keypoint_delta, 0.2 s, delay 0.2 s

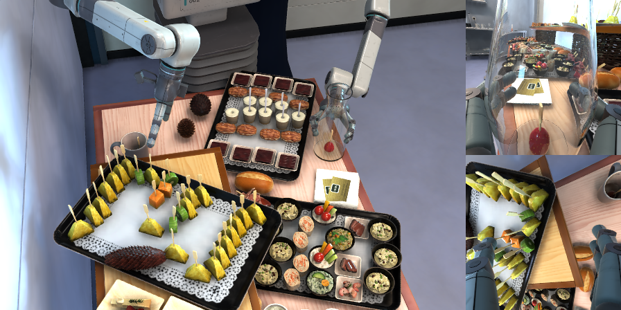R -184 1035 1047, -28 92 -28, 7 31 95, 126, tips 0 -75 146, 12 74 147, -12 74 147. L 303 1256 1244, -19 6 -98, -98 0 20, 75, tips 0 46 144, 12 -46 146, -12 -47 146. Camera 1354, 0 74 68, 100 -1 0

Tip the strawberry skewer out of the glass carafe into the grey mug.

R500500500t500500500i500499500m500499500 L500476500514500498482501503t500472496i500527496m500528496
